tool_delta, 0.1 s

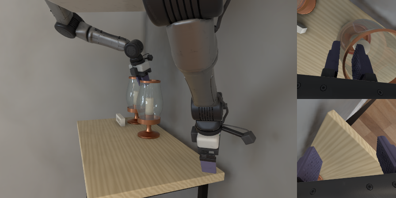R 190 259 585, 22 91 36, -32 42 -85, 94. L -20 92 1037, 27 92 27, 69 1 -72, 23. Base. Camera 351, 0 16 99, 100 -2 0

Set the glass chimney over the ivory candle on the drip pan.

R500500500 L500500500500500500509 B500500500
